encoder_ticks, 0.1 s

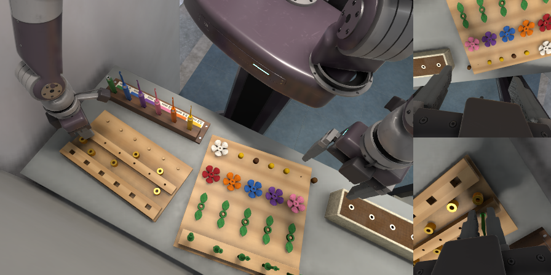R joints 1 48 41 65 0 27 12, 487 -195 53, -1 0 -100, -22 -98 0, 17. L joints 40 4 15 148 -1 13 -38, 208 313 246, 0 1 -100, 0 -100 -1, 94. Torso joints 806. Base. Camera 499 199 663, -36 -23 -91, -70 71 10
2057,2592,2516,2785,2046,2353,2185,17,2499,2096,2216,3731,2032,2195,1613,94,806,0,0,2048

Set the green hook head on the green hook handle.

2057,2592,2515,2785,2046,2353,2186,0,2499,2096,2216,3731,2032,2195,1614,94,806,0,0,2048
